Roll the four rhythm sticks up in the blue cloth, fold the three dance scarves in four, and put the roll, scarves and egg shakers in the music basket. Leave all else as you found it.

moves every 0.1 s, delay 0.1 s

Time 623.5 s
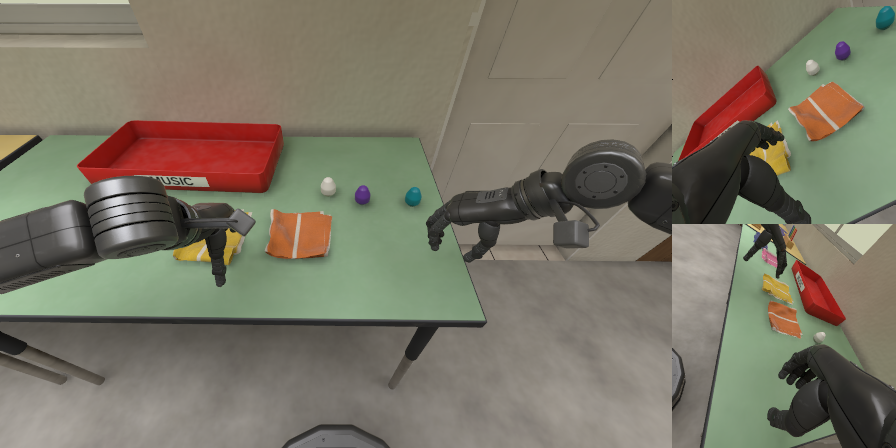C547 R553600325496600497414498550041t515519625i521575626m504575625r487576622l472578610e632554262 L453603326500600500499500400096t515512623i521396625m504394625r487393622l472396602e379566274 E500540

hold
hold
B500501500
B501506500
B501512500
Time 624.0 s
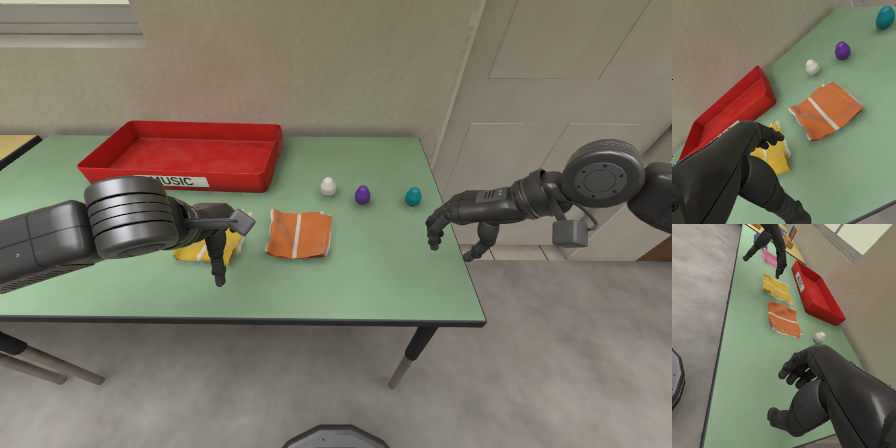C547 R553600326495600497414498550041t515519625i521575626m504575625r487576622l472578610e632554262 L453603326500600500499500400096t515512623i521396625m504394625r487393622l472396602e379566274 E500540

B502519500
B503525500
B504532499
B504537499
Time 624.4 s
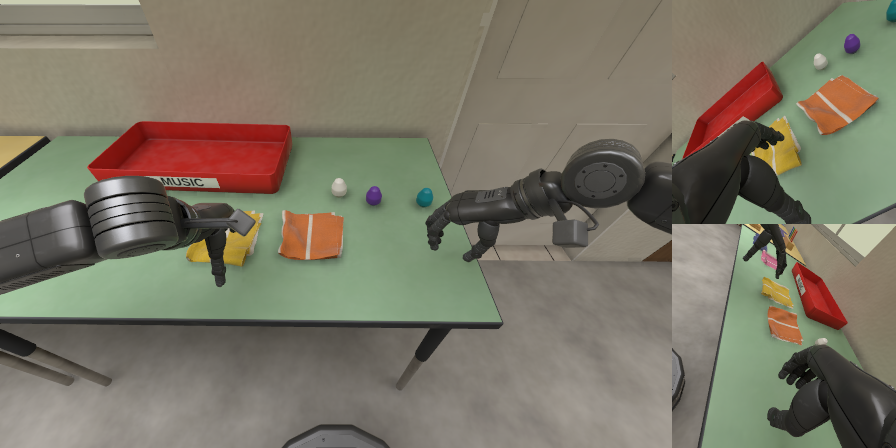C547 R553600326495600497414498550041t515519625i521575626m504575625r487576622l472578610e633554262 L453603326500600500499500400096t515512623i521396625m504394625r487393622l472396602e380566274 E500540

B504542500
B505547500
B506553500
B506556499
